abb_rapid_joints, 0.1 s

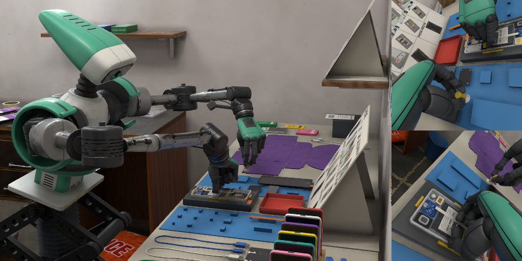R joints 115 37 -101 98 118 -53 -39, 514 -6 28, 0 -1 -100, 0 100 -1, 2, tips 17 34 106, 18 60 108, 6 43 74, -10 40 66, -22 39 59. L joints 95 60 -69 105 95 -65 -12, 562 164 74, 0 0 -100, -57 82 0, 4, tips 15 -36 125, 24 -55 126, 5 -56 125, -10 -43 56, -22 -42 51. Torso joints 129. Base. Camera 907 -1483 614, -29 92 -25, 96 29 -2
T_ROB_R: MoveAbsJ [115.3,37.2,-101.5,97.9,118.2,-52.9,-39.2], vmax, fine, tool0;
T_ROB_R: g_MoveTo 2.4;
T_ROB_R: Set_thumb [17.5,34.2,106.3];
T_ROB_R: Set_index [18.1,60.0,107.7];
T_ROB_R: Set_middle [6.4,43.2,73.8];
T_ROB_R: Set_ring [-9.7,40.3,65.9];
T_ROB_R: Set_little [-21.7,39.2,59.3];
T_ROB_L: MoveAbsJ [94.7,59.5,-69.1,104.5,94.6,-65.4,-12.5], vmax, fine, tool0;
T_ROB_L: g_MoveTo 4.2;
T_ROB_L: Set_thumb [14.6,-36.3,124.6];
T_ROB_L: Set_index [24.1,-55.2,125.7];
T_ROB_L: Set_middle [5.3,-55.8,124.9];
T_ROB_L: Set_ring [-9.9,-42.7,56.1];
T_ROB_L: Set_little [-21.9,-41.9,51.0];
Set_torso [129.1];
Set_base [0.0,0.0,0.0];

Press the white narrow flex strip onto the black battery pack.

T_ROB_R: MoveAbsJ [115.3,37.1,-101.5,97.9,118.2,-52.9,-39.2], vmax, fine, tool0;
T_ROB_R: g_MoveTo 2.2;
T_ROB_R: Set_thumb [17.4,34.2,106.4];
T_ROB_R: Set_index [17.6,59.9,107.6];
T_ROB_R: Set_middle [6.3,43.3,74.0];
T_ROB_R: Set_ring [-9.8,40.3,65.4];
T_ROB_R: Set_little [-21.7,39.4,58.7];
T_ROB_L: g_MoveTo 0.0;
T_ROB_L: Set_thumb [15.9,-46.8,121.3];
T_ROB_L: Set_index [22.2,-48.2,123.1];
T_ROB_L: Set_middle [5.4,-51.5,122.9];
T_ROB_L: Set_ring [-10.0,-42.7,56.5];
T_ROB_L: Set_little [-21.5,-42.0,51.0];
Set_base [-0.1,0.1,0.0];
